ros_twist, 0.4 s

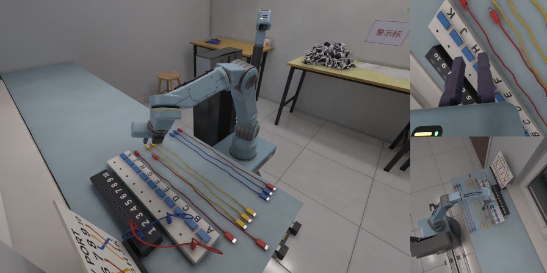R -14 -533 140, -51 -4 -86, 42 86 -29, 19. Base. Camera 478 -782 555, -55 58 -60, 72 70 2

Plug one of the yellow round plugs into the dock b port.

twist: {linear: {x: -0.086, y: 0.051, z: -0.064}, angular: {x: 0.42, y: 0.41, z: 0.41}}
gripper: {position: 0.019}
cmd_vel: {linear: {x: 0.000, y: 0.000}, angular: {z: 0.000}}
